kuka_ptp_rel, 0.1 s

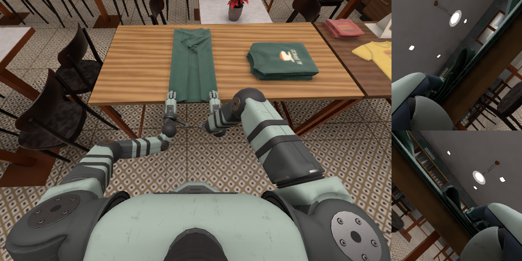R joints 88 -11 17 81 48 79 30, 613 -86 773, 77 3 -64, 64 4 77, 81, tips 13 -10 103, 18 90 104, 3 91 105, -11 91 102. L joints 47 25 79 77 -66 40 -129, 612 117 772, 77 2 -64, -64 -2 -77, 81, tips 12 11 103, 18 -91 104, 4 -92 105, -10 -91 102. Torso joints 686. Base. Head 0 63. Camera 117 1 1399, 45 0 -89, 0 -100 0

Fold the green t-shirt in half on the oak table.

R: PTP_REL {A1 -0.09, A2 0.34, A3 0.60, A4 0.39, A5 0.50, A6 0.57, A7 -0.06}
R: SET_middle({middle_x 0.0, middle_y -1.1, middle_z 0.7})
L: PTP_REL {A1 -0.09, A2 0.10, A3 -0.26, A4 0.58, A5 -0.72, A6 0.17, A7 -0.63}
L: GRIP(74.6)
